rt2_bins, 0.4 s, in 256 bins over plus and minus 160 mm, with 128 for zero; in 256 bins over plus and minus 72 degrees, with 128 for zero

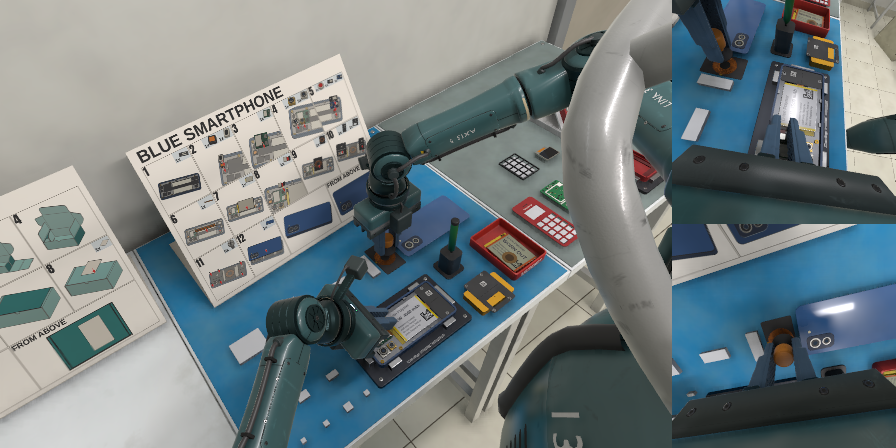R 471 -268 838, 0 0 -100, -25 -97 0, 23. L 383 -139 837, -18 -68 -71, -97 26 0, 11. Base. Camera 151 191 1525, 46 -48 -75, -77 -64 -7

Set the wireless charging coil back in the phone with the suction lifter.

0 127 130 115 128 128 129 254 128 128 129 128 128 128 197 128 128 128
